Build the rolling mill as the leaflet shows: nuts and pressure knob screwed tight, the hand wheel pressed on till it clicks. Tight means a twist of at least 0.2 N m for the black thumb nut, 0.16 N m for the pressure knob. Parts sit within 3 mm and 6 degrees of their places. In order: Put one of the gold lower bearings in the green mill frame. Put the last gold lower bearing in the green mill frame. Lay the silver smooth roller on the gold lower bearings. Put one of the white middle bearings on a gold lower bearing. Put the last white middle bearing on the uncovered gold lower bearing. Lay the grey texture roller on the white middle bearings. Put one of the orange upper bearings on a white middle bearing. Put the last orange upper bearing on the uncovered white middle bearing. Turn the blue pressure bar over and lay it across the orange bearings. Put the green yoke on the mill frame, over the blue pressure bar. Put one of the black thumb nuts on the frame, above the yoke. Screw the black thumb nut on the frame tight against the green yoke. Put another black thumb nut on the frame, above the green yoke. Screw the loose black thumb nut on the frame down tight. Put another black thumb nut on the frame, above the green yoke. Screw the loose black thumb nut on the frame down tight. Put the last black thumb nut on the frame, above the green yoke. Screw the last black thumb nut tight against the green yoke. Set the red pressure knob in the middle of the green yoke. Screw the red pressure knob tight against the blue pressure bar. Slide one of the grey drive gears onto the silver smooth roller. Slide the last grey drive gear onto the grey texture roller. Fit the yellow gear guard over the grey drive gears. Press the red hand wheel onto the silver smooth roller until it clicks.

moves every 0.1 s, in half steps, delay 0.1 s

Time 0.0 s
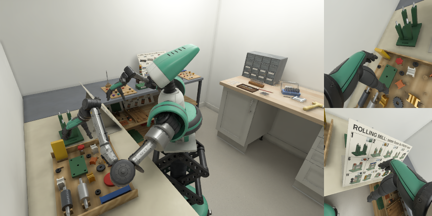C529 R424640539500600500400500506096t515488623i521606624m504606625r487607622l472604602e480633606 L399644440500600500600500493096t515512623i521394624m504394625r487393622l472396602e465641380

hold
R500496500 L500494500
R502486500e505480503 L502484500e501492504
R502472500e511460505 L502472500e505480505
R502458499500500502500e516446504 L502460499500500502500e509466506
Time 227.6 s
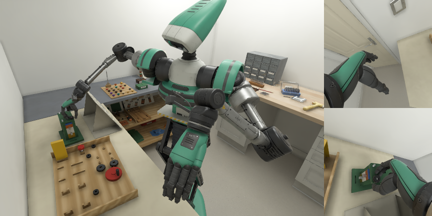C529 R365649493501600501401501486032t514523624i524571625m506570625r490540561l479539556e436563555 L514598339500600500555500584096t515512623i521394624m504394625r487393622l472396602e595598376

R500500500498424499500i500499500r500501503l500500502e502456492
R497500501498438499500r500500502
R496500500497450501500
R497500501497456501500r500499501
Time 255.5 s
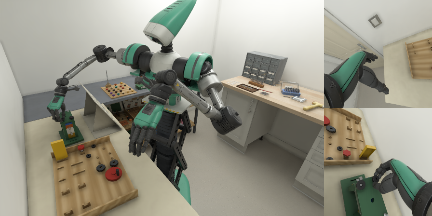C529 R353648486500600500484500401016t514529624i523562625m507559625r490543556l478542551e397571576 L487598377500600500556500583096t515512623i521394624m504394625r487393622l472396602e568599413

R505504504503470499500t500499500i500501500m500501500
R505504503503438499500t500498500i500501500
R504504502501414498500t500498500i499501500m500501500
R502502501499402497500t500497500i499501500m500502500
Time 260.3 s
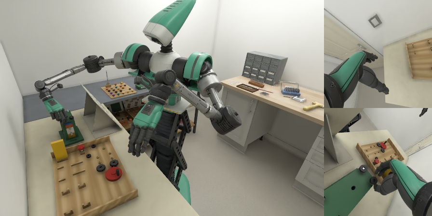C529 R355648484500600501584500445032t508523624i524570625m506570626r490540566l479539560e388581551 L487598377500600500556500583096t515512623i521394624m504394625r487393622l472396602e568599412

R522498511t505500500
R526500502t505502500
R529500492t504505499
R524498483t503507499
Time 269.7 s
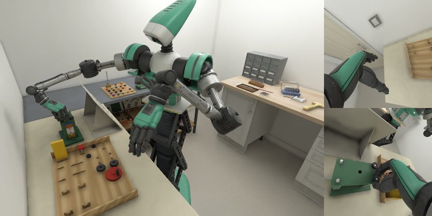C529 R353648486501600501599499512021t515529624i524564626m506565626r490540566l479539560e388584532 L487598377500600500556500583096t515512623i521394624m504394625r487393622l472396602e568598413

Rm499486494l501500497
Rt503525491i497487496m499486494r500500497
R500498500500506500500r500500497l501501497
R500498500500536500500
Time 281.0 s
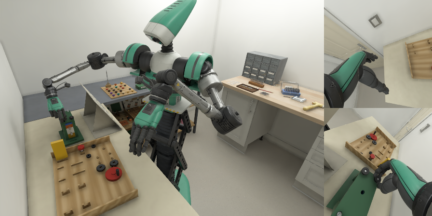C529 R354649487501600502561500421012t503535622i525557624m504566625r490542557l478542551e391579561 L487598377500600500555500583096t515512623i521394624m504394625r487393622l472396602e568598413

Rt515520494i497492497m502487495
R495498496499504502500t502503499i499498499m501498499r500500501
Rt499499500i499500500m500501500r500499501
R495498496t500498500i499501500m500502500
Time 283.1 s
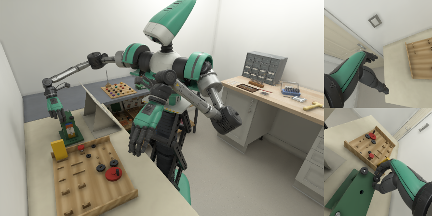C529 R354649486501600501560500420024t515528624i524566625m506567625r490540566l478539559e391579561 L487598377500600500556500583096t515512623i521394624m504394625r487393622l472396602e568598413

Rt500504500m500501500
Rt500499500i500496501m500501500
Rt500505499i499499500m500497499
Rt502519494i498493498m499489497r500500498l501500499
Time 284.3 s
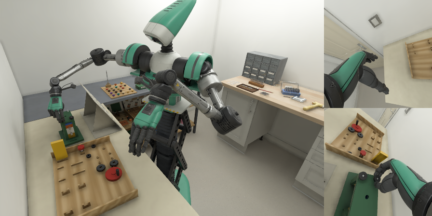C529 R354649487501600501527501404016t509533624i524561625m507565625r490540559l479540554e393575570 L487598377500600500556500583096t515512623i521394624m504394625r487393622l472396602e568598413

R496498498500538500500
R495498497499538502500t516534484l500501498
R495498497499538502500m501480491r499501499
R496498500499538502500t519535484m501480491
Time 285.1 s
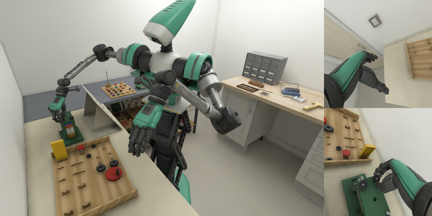C529 R354649486501600501477501403014t508534623i525562624m505564625r490542556l478542551e397569577 L487598377500600500556500583096t515512623i521394624m504394625r487393622l472396602e568598413

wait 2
Rt519535482
hold
Rt513522492i498489497m500489496
Rt501504499i500498499m500498499
R498496499t498499500i500501500m500501500
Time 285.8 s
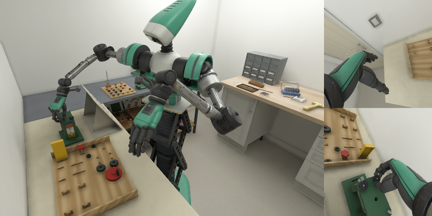C529 R355649486501600501475501403016t511533624i524563625m505564625r490543556l478542551e397569577 L487598377500600500556500583096t515512623i521394624m504394625r487393622l472396602e568598413

R498488499t499499500i499501500
R498472499t500499500i499502500m500501500
R499456502t500499500i499502500m500502500
R502456501t502491500i500507500m500507500r500498502l500499502
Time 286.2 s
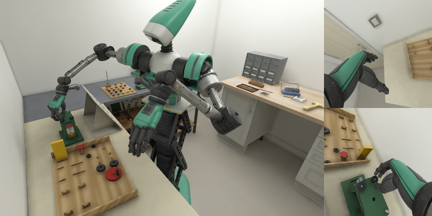C529 R354645486501600501474501403020t509531624i524565625m505566625r490543556l478542551e398568578 L487598377500600500556500583096t515512623i521394624m504394625r487393622l472396602e568598413

R502472501t504491500r500499504l500499503
Rt504494500i500504500m501503500r500497504l501498506
R500498500t503498500r500499505l500499504
Rr500500504l500500503
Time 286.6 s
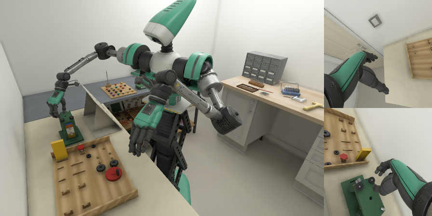C529 R354640486501600501474501403034t513522624i524571625m506572625r490540560l478540555e399567579 L487598377500600500556500583096t515512623i521394624m504394625r487393622l472396602e568598413

Rt501500500r500500504l500500502
Rr500500502
Rt501500500r500500502
Rr500500502l501500501
R501500498
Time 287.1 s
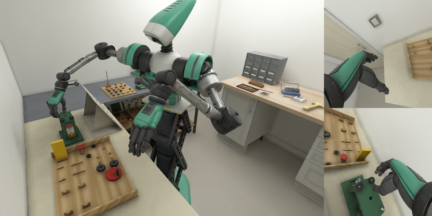C529 R354640486501600501474501403034t514522624i524571625m506571625r490541565l478540558e399567579 L487598377500600500556500583096t515512623i521394624m504394625r487393622l472396602e568598413

hold
Rl500499501
R500500500
hold
R501500498t500499500i500501500m500501500
R515510487500480500500
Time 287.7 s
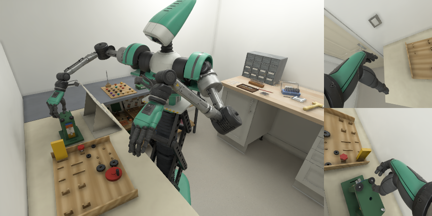C529 R354640486501600501474501403034t515522624i524571625m506571625r490540566l479539560e398567579 L487598377500600500556500583096t515512623i521394624m504394625r487393622l472396602e568598413

R534524472500456500500
R544532464500444500500
R546534465500442500500
R547534463498440499500
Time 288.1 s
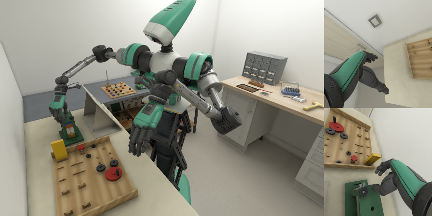C529 R361645481501600501505501400036t515521624i524572625m506572625r490540566l479539560e396570575 L487598377500600500556500583096t515512623i521394624m504394625r487393622l472396602e568598413

R551534460498436499500
R551536458500434500500e478538440
R551536460500436500500e479534434
R549534459500436500500
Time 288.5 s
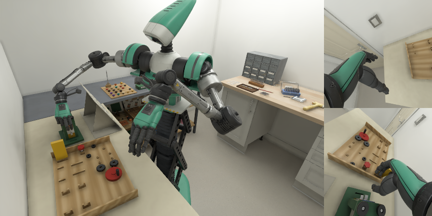C529 R372653472500600501549500413036t515521624i524572625m506572625r490540566l479539560e392578565 L487598377500600500555500583096t515512623i521394624m504394625r487393622l472396602e568598413

R548534461500438500500
R549534459500438500500
R551534460500438500500
R551536460500436500500
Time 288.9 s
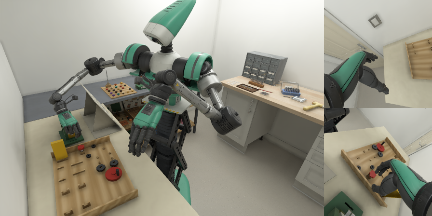C529 R382660464500600500583500444036t515521624i524572625m506572625r490540566l479539560e389586550 L487598377500600500555500583096t515512623i521394624m504394625r487393622l472396602e568599412

R551536458500434500500
R551534460500436500500
R547532463500440500500
R544532464500442500500e522518415
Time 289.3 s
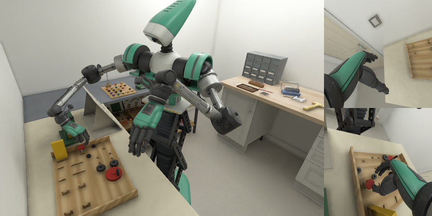C529 R392667456500600500599499487036t515521624i524572625m506572625r490540566l479539560e390593532 L487598377500600500556500583096t515512623i521394624m504394625r487393622l472396602e568599412

R544532464500444500500e527514413
R532520476500460500500
R514508489
hold
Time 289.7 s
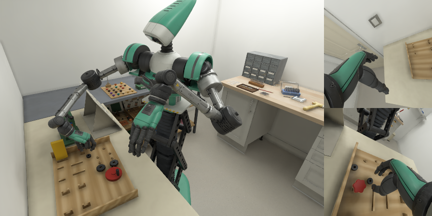C529 R400673450501600500598499521036t515521624i524572625m506572625r490540566l479539560e395596516 L487598377500600500556500583096t515512623i521394624m504394625r487393622l472396602e568598413

R499500502
hold
hold
R503516499
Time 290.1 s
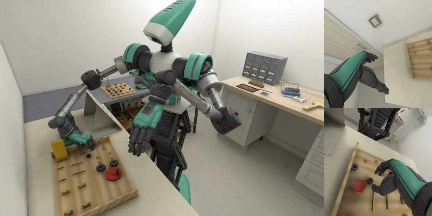C529 R400673450501600500598499520036t515521624i524572625m506572625r490540566l479539560e396597516 L487598377500600500556500583096t515512623i521394624m504394625r487393622l472396602e568598413

R502534501502500501500
R502546501
R500544500
R502538501
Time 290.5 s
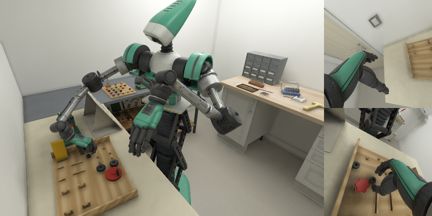C529 R400680450501600501598499520036t515521624i524572625m506572625r490540566l479539560e398599514 L487598377500600500555500583096t515512623i521394624m504394625r487393622l472396602e568598413

R499530502
R499516502
hold
hold
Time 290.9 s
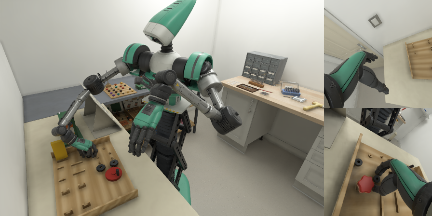C529 R400685450500600501598499520036t515521624i524572625m506572625r490540566l479539560e400602511 L487598377500600500556500583096t515512623i521394624m504394625r487393622l472396602e568598413

Rt500504500i500496500m500495500
hold
R500500500t500504500i500496500m500495500
Rt500503500i500496500m500495500
R500496500t500503500i500496500m500495500
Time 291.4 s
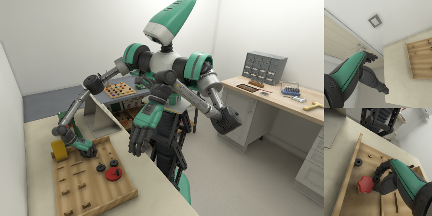C529 R400685450500600500598500520029t515524624i524568625m506568625r490540566l479539560e400602512 L487598377500600500556500583096t515512623i521394624m504394625r487393622l472396602e568598413

R500488500t500503500i500496500m500495500
R500470500t500503500i500496500m500495500
R500446500t500504500i500496500m500495500
R500446500t500499500i500496500m500500499
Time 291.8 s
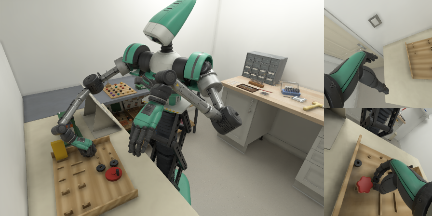C529 R400682450500600500598500521021t515527624i524564625m506562626r490540566l479539560e399601513 L487598377500600500556500583096t515512623i521394624m504394625r487393622l472396602e568598413

R500470500t500505499i499498500m500497499
R500492500t501516496i499495498m500493497r500500497l500501498
Rt503525492i498491496m499488495l501500497
Rt502519494i499492497m499491496r500500497l501501497
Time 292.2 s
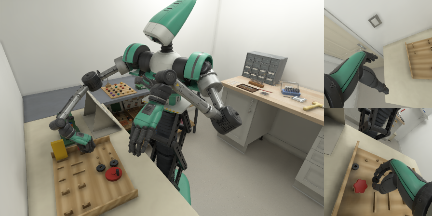C529 R400675450500600500598500520019t515528624i524562625m506561625r490540566l478539559e397598515 L487598377500600500556500583096t515512623i521394624m504394625r487393622l472396602e568598413

Rt502519494i498491497m499489496r500500497l501501497
Rt501518495r500500497
R492480512r500500497l500500498e488484516
R478444532500502500500r500500497l500500498e472466544
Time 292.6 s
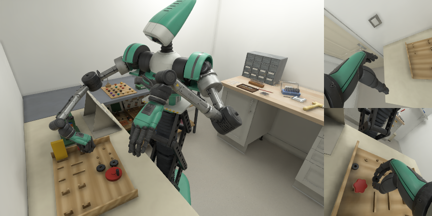C529 R400675450500600501598500520017t516529624i523562625m505560626r490540561l479540555e397598515 L487598377500600500556500583096t515512623i521394624m504394625r487393622l472396602e568598413

R464418547t501520493i499490497l500500498
R458408553500502500500t501521493i499489497m500489495r500501497l500501498
R458408555500504500500t501524491i499488496m500488494l500501498
R457406557t501526490i498487495m500487493
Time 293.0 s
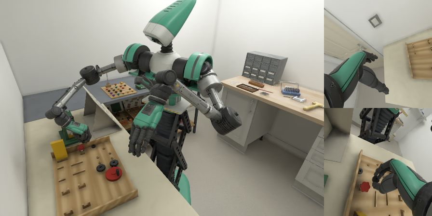C529 R394661458500600500598500519017t515529624i524562625m505560626r490540558l479540553e391591526 L487598377500600500556500583096t515512623i521394624m504394625r487393622l472396602e568599412

R455414560501502498500r500501499l500501499
R451430563501502498500
R447454568m500487494r499501499e496472549
R443478572503504499500e500478547
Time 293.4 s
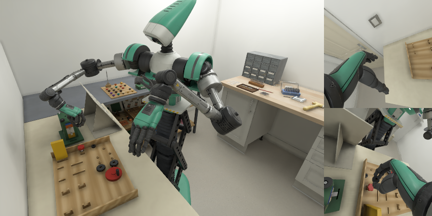C529 R384643470500600500599500517016t515529624i524561625m506560625r490542557l478542551e388584539 L487598377500600500556500583096t515512623i521394624m504394625r487393622l472396602e568599412

R440492577e502482546
R437500583
R435500584500502500500
R435500584
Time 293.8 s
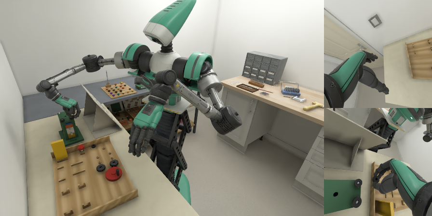C529 R371641486500600500599500515017t515529624i524561625m507560625r490542556l478542551e388580549 L487598377500600500556500583096t515512623i521394624m504394625r487393622l472396602e568599413

R434500586502502501500
R429498590502504501500
R434502586
R443512575
